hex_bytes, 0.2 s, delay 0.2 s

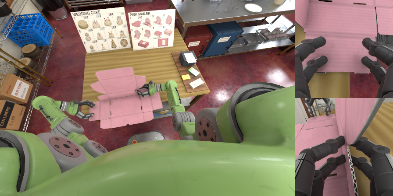R -77 693 375, -98 21 -6, -4 8 100, 0, tips 18 -3 144, 18 9 146, -18 11 142, -18 -2 144. L -410 719 231, 68 73 8, 18 -7 -98, 59, tips 18 37 147, 18 -37 147, -18 -37 146, -18 41 146. Base. Camera 1520, 0 91 42, 100 0 0

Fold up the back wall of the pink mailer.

7E476C8018F37D9536FFF80080080080081281480080080080080080080080080080080080088A8008008008008008008007F780D800800800800800800
